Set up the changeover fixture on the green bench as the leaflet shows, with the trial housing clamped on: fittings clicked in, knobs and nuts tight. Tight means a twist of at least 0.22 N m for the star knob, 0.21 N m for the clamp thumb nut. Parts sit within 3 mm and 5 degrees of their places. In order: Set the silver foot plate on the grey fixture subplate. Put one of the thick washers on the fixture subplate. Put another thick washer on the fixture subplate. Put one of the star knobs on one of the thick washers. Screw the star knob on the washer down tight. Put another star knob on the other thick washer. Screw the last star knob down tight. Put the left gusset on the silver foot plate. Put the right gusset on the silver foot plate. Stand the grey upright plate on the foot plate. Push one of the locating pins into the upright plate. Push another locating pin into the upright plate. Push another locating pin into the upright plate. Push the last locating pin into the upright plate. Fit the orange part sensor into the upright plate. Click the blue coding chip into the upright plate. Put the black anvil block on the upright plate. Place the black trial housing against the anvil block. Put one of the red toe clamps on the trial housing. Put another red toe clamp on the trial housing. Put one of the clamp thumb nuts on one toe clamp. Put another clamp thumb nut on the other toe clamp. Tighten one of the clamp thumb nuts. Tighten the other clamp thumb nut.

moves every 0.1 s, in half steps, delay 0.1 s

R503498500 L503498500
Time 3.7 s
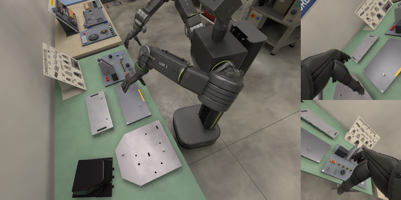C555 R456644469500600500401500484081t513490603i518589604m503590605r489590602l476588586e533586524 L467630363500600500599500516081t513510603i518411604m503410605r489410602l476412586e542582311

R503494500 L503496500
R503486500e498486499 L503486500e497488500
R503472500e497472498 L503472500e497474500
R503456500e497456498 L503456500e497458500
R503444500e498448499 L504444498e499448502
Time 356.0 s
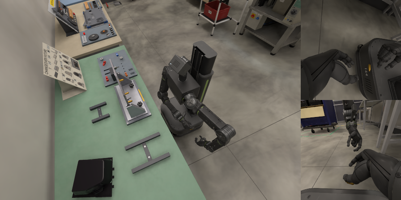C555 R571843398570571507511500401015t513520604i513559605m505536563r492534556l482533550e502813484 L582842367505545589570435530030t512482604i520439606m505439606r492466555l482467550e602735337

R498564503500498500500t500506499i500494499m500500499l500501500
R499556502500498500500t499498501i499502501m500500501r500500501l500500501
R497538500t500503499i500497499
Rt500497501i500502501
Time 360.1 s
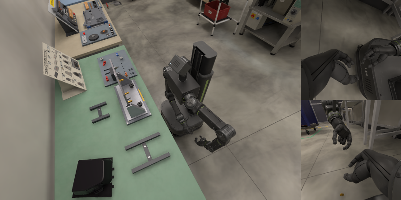C555 R571852387569571488482501402012t512522605i513557606m505536562r492533555l482533550e521815486 L582842367505545589570435530030t512482604i520439606m505439606r492466555l482467550e602735337

hold
hold
hold
hold
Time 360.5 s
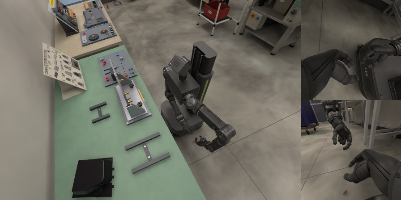C555 R571852386569571488482501402012t512522605i513557606m505536562r492533555l482533550e521815486 L582842367505545589570435530030t512482604i520439606m505439606r492466555l482467550e602735337

hold
hold
hold
hold
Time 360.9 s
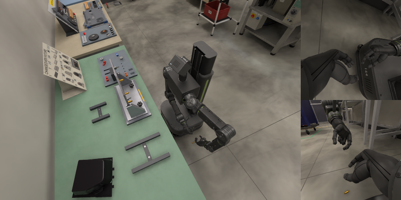C555 R571852386569571488482501402012t512522605i513557606m505536562r492533555l482533550e521815486 L582842367505545589570435530030t512482604i520439606m505439606r492466555l482467550e602735337

B497500500
B490500500
B479500500
B468500500
B458500500
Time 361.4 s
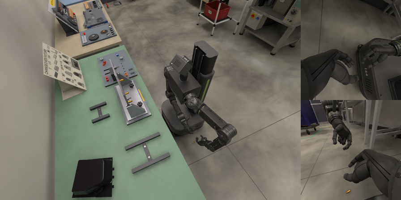C555 R575852388570571488482501402012t512522605i513557606m505536562r492533555l482533550e525815487 L586842369505545589569434529030t512482604i520439606m505439606r492466555l482467550e606735339

B449500500
B442500500
B437500500
R500498500 B434500499
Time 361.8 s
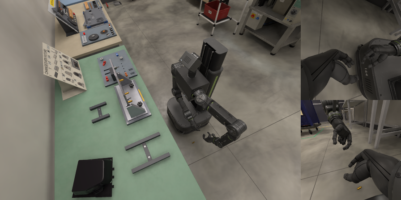C555 R595852396570571488482501402012t512522605i513557606m505536562r492533555l482533550e545815495 L605842377505545589570434530030t512482604i520439606m505439606r492466555l482467550e626735347

B433500499
B433500500
B435500500
R500500500 B440500500
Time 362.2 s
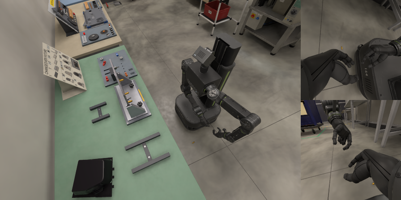C555 R621852407569571488482501402012t512522605i513557606m505536562r492533555l482533550e571815506 L632842387505545589570435529030t512482604i520439606m505439606r492466555l482467550e652735357

B446500500
B454500500
B463500500
B474500500
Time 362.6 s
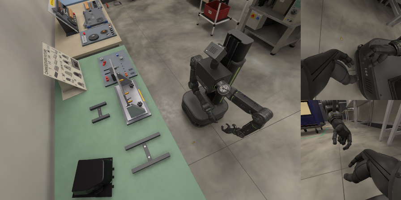C555 R643852415569571488482500402012t512522605i513557606m505536562r492533555l482533550e593815515 L654842396505546589570435530030t512482604i520439606m505439606r492466555l482467550e674735366

B485500500
B494502500
B495507500
B489516499
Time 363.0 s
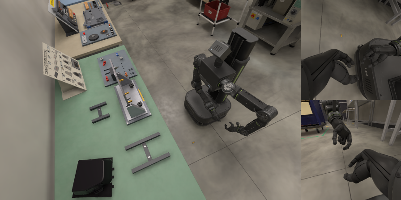C555 R650852418569571488482500402012t512522605i513557606m505536562r492533555l482533550e600815517 L661842399505546589570435530030t512482604i520439606m505439606r492466555l482467550e681735369

B481527499
B475536499
B470542500
B466548499
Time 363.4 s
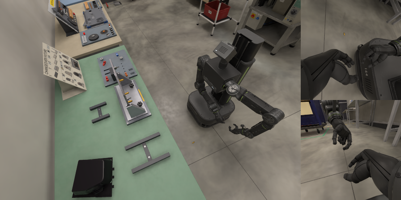C555 R660852411570571488482501402012t512522605i513557606m505536562r492533555l482533550e611815510 L671842392505545589570434529030t512482604i520439606m505439606r492466555l482467550e691735362

B463552499
B462554499
B462553499
B463551499
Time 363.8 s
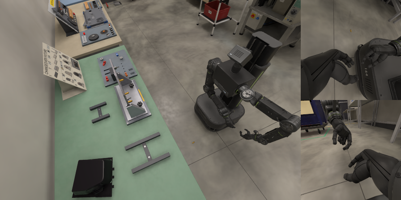C555 R683852396569571487482501402012t512522605i513557606m505536562r492533555l482533550e633815496 L693842377506545589570435529030t512482604i520439606m505439606r492466555l482467550e713735347

B466547499
B471542500
B476534500
B482525500
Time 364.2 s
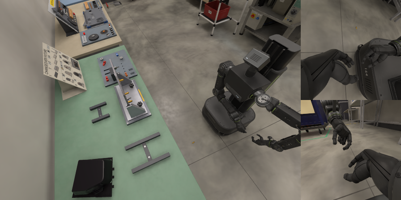C555 R704852383569571487481501402012t512522605i513557606m505536562r492533555l482533550e655815483 L714842364506545589570435529030t512482604i520439606m505439606r492466555l482467550e734734333

R499498502498500499500 B489516499
hold
hold
hold
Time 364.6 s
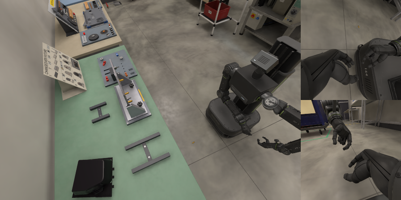C555 R711852378569571487481500402012t512522605i513557606m505536562r492533555l482533550e662815478 L722842358506545589570435529030t512482604i520439606m505439606r492466555l482467550e742734328

hold
hold
hold
R482498502498498506500t500499500i499501500
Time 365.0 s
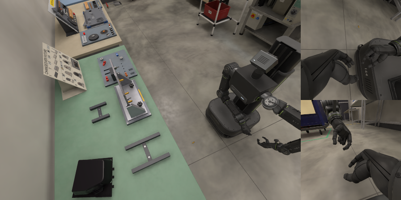C555 R711852378570571487481500402012t512522605i513557606m505536562r492533555l482533550e662815478 L722842359506545589570435529030t512482604i520439606m505439606r492466555l482467550e742735328

R462496505497494515500
R432496506494490525500
R411494508493486534500
R395494509493482541500
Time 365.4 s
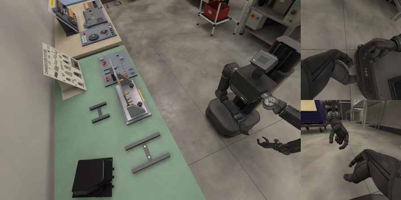C555 R704852378563577488485497401014t512521605i512557606m505536562r492533555l482533550e658815478 L722842359506545589570435529030t512482604i520439606m505439606r492466555l482467550e742735328

R390492510492482543500
R389492512490482545500
R387492511490482545500
R387494511490482545500
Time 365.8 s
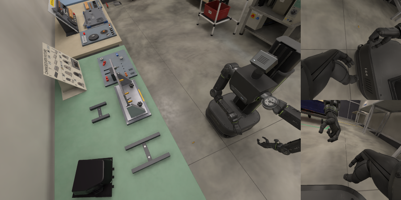C555 R685851380544589489497489401014t512521605i512557606m505536562r492533555l482533550e645814479 L722842359506545589570435529030t512482604i520439606m505439606r492466555l482467550e742735328

R386496512493482544500
R389494512493482544500
R389494512492482543500
R389494512490482545500e423462512
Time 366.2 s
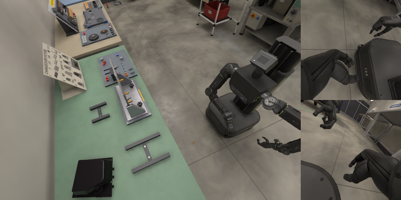C555 R665850382521597488511485402014t512521605i512557606m505536562r492533555l482533550e631810481 L722842359506545589570434529030t512482604i520439606m505439606r492466555l482467550e742735328

R389496512490482545500
R389494512490482545500
R388496513493482544500
R388496513493482544500
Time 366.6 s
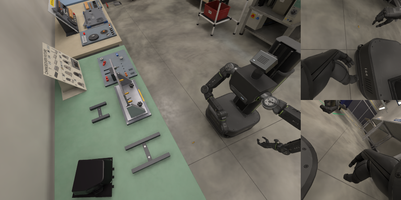C555 R646850383497598483525484404014t512521605i512557606m505536562r492533555l482533550e619803483 L722842359506545589570434529030t512482604i520439606m505439606r492466555l482467550e742735328

R386496512492482546500
R388496513490482545500
R388498513490482545500
R388498513490482545500
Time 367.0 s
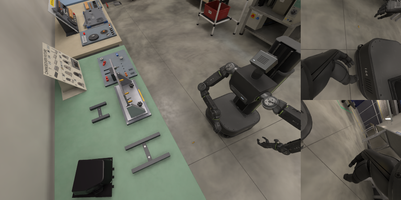C555 R626849385474594477538488408014t512521605i512557606m505536562r492533555l482533550e610797486 L722842359506545589570434529030t512482604i520439606m505439606r492466555l482467550e742735328

R388498513490482545500
R388498513490482545500
R392498514492482543500
R409498511495486535500
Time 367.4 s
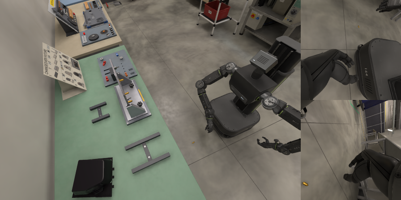C555 R607849387455583468550494414014t512521605i512557606m505536562r492533555l482533550e604791490 L722842359506545589570434529030t512482604i520439606m505439606r492466555l482467550e742735328

R430498509495490528500
R459498505
hold
hold
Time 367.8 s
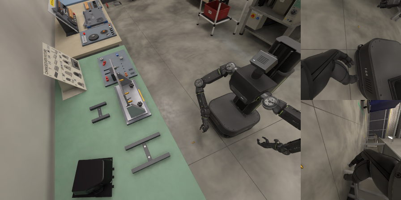C555 R596849388445575463556500417014t512521605i512557606m505536562r492533555l482533550e601787491 L722842359506545589570434529030t512482604i520439606m505439606r492466555l482467550e742735328

hold
hold
Re490486493
R500498500e479470485
Re470456476
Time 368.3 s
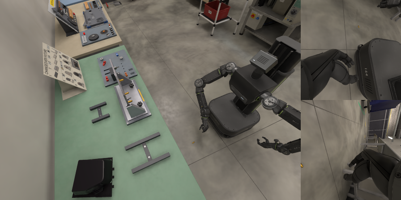C555 R595849388444574463555500417014t512521605i512557606m505536562r492533555l482533550e601787491 L722842359506545589570434529030t512482604i520439606m505439606r492466555l482467550e742735328

R500498500500498500500e466450471
Re469448468
Re472448468
Re475450465
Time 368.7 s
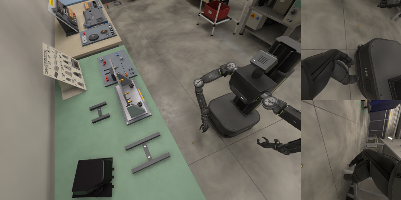C555 R595848388444574462556500417014t512521605i512557606m505536562r492533555l482533550e596779487 L722842359506545589570434529030t512482604i520439606m505439606r492466555l482467550e742735328

hold
hold
hold
hold
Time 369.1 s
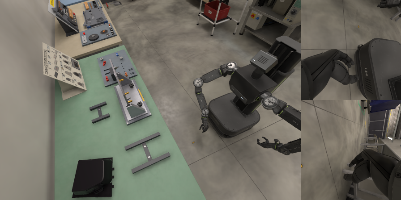C555 R595849388445574462556500417014t512521605i512557606m505536562r492533555l482533550e593773483 L722842359506545589570434529030t512482604i520439606m505439606r492466555l482467550e742735328

hold
hold
R499504502 L500504500
R499512502e498508496 L500512500e500514500
R500522500e498520496 L500522500e500524500
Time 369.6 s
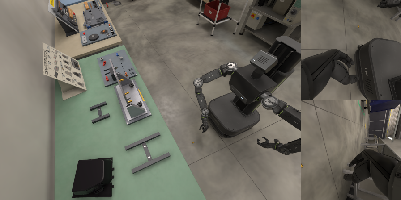C555 R595849388445574463556500417014t512521605i512557606m505536562r492533555l482533550e593773483 L722842359506545589570434529030t512482604i520439606m505439606r492466555l482467550e741735328

R502534501e498534496 L502534501e502536501
R502546501e500546497 L502546501e500548500
R502558501e503558500 L500558503e497560498
R500564500e506564499 L499564502e493566495
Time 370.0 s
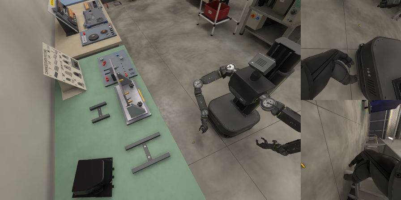C555 R595855388445574463556500417014t512521605i512557606m505536562r492533555l482533550e593778483 L722848359506545589570434529030t512482604i520439606m505439606r492466555l482467550e741740328

R500560500e504560498 L500560500e493562495
R500556500e503556500 L502556501e497556498
R502550501e500552500 L500550500e500552500
R502550501e500552500 L500550500e500552500
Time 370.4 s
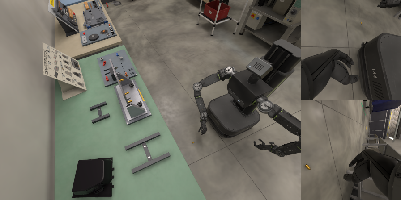C555 R595865388445574463556500417014t512521605i512557606m505536562r492533555l482533550e593788483 L722859359506545589570434529030t512482604i520439606m505439606r492466555l482467550e741750328

R500552500e500552500 L500552500e498554499
R499552502e500552500 L500552500e498554499
R500550500e500552500 L499550502e500552500
R502550501e500552500 L500552503e500552500
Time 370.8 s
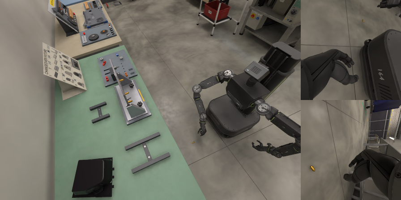C555 R595874388445574463556500417014t512521605i512557606m505536562r492533555l482533550e593797483 L722867358506545589570434529030t512482604i520439606m505439606r492466555l482467550e740759328

R502550501e500552500 L502550501e500552500
R500550500e498550499 L500550500e500552500
R500550500e498552499 L500550500e500552500
R500552500e498554499 L500552500e500554500
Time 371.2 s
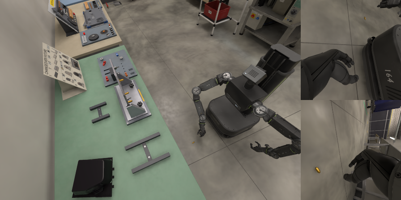C555 R595883388445574463556500417014t512521605i512557606m505536562r492533555l482533550e593805483 L722876359506545589570434529030t512482604i520439606m505439606r492466555l482467550e740768328

R500556500e500558500 L502558501e500558500
R499556502e500558500 L502556501e500558500
R499556502e500558500 L500556500e500558500
R500554500e500556500 L500554500e500556500
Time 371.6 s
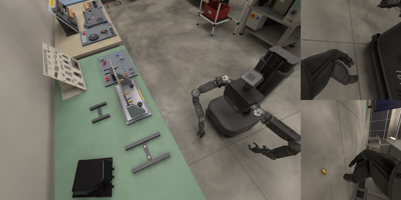C555 R595892388445574463556500417014t512521605i512557606m505536562r492533555l482533550e593815483 L722886359506545589570434529030t512482604i520439606m505439606r492466555l482467550e740777328

R500556500e501556498 L500556500e500556500
R500554500e501554498 L500554500e500556500
R502552501e500552500 L500552500e500552500
R502546501e498550499 L499546502e502548501
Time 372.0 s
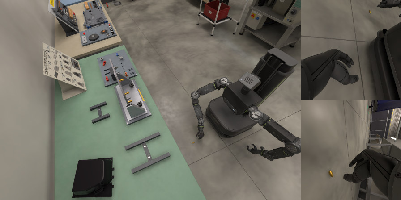C555 R595901388445574463556500417014t512521605i512557606m505536562r492533555l482533550e593824483 L722895359506545589570434529030t512482604i520439606m505439606r492466555l482467550e741786328

R500540500e496544499 L499540502e507542505
R500530500e496534499 L500530500e507532505
R500518500e496520499 L502518501e505520503
L500508500
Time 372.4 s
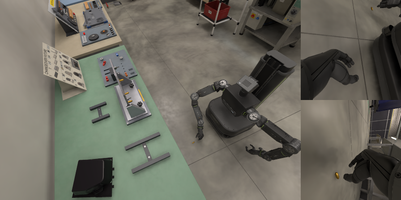C555 R595908388445574462556500417014t512521605i512557606m505536562r492533555l482533550e593831483 L722901359506545589570434529030t512482604i520439606m505439606r492466555l482467550e741794328

hold
hold
hold
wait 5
R492510494500502500500
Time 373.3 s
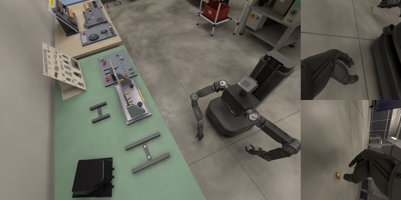C555 R595909388445574463556500417014t512521605i512557606m505536562r492533555l482533550e593833483 L722902359506545589570434529030t512482604i520439606m505439606r492466555l482467550e741795328

R482520487500504500500
R472530480499506502500
R468532480499508502500
R469532478
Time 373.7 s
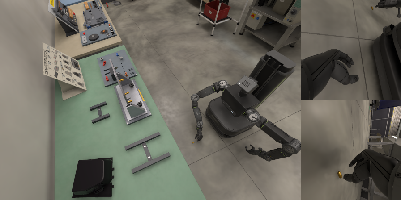C555 R592912386444574464554500416014t512521605i512557606m505536562r492533555l482533550e594835481 L722902359506545589570434529030t512482604i520439606m505439606r492466555l482467550e741795328

R474528481500506500500
R482520487
hold
hold
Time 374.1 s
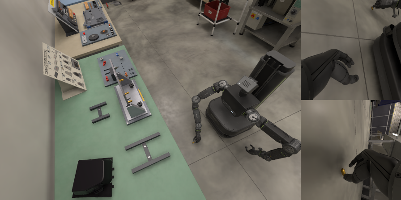C555 R588917383443574466552500414014t512521605i512557606m505536562r492533555l482533550e597839477 L722902359506545589570434529030t512482604i520439606m505439606r492466555l482467550e741795328

hold
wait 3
R493508500499498502500
R487516498499496502500t500504500i500496500
R483522496t500507500i500494500
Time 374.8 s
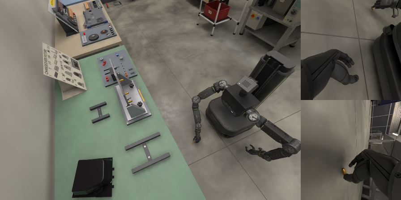C555 R588917383443574465552500414014t512521605i512557606m505536562r492533555l482533550e597839477 L722902359506545589570434529030t512482604i520439606m505439606r492466555l482467550e741795328

R486518495i501493500
R491512496t500506500i501493500
R496506499t500506500i501493500
R497502500t500506500i501493500
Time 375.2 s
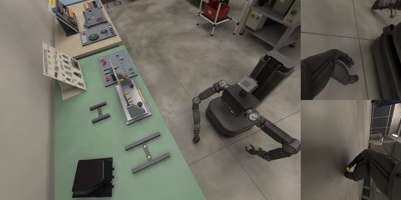C555 R585921382443574464553500415003t512527605i513551606m505536562r492533555l482533550e599842476 L722902359506545589570434529030t512482604i520439606m505439606r492466555l482467550e741795328

Rt501504498i501495498
Rt502508497i502490496m500500498r500501498l501500498
Rt502511495i502487494m500500497r500500497
Ri502488495
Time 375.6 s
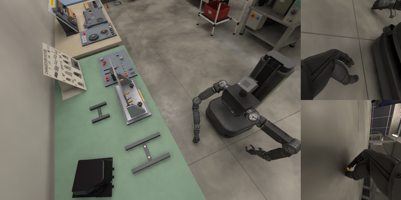C555 R585921382443574464553500415001t512529605i514549606m505536562r492534555l482533550e599842476 L722902359506545589570434529030t512482604i520439606m505439606r492466555l482467550e741795328

Rm500500497r500500498l501500498
R500496500i502489496r500500498
R500488500t502510497m500500497r500500498l500500498
R502478501
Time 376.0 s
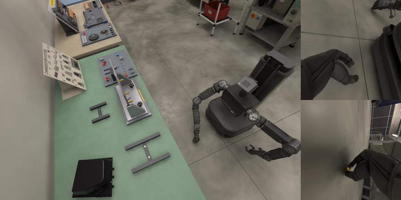C555 R585921382443574464553500415000t512529604i514548605m505537558r492534552l483533547e599842476 L722902359506545589570434529030t512482604i520439606m505439606r492466555l482467550e741795328

R505470503m500500497r500500498l500500498
R510460507
R516452509
R519448511t501511497m500500498r500501498l500501498
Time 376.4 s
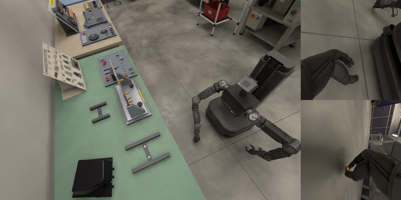C555 R586917383443574464553500415001t513529604i514548605m505537555r492533550l482533545e597839477 L722902359506545589570434529030t512482604i520439606m505439606r492466555l482467550e741795328

R521452512
R516464509
R510478507m500501499r500501499l500501499
hold
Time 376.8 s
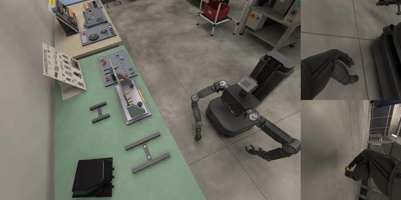C555 R589909384443574464553500415001t513529604i514548605m505537553r492534548l482534543e593833480 L722902359506545589570434529030t512482604i520439606m505439606r492466555l482467550e741795328

R502496501
hold
Rr499501499l500501500
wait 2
R496496509499504494500 L481492492497500505500
R493492520499508487500 L457486484494500513500e494490498
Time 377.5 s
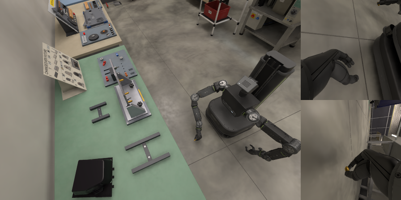C555 R589908385443574464553500415001t513529604i514548605m506538553r491536547l482535543e593832480 L722902359506545589570434529030t512482604i520439606m505439606r492466555l482467550e741795328

R487486535496514478500 L425476471488502524500e492486497
R484482547494520471500 L401470464485502531500
R479478554491524464500 L382464458482502536500
R480480559491526461500 L375462455481500538500
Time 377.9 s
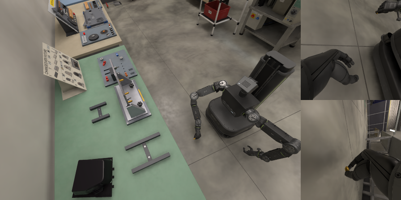C555 R588906390448579467547494412001t513529604i514548605m506538553r491536547l482535543e591831485 L711899355502551586576444531030t512482604i520439606m505439606r492466555l482467550e741793328

R478480558491526461500 L372462456479500539500
R479480561491526461500 L371462457481500541500
R479480561493526461500 L370462459480500542500
R479480561493526461500 L369462463480502542500
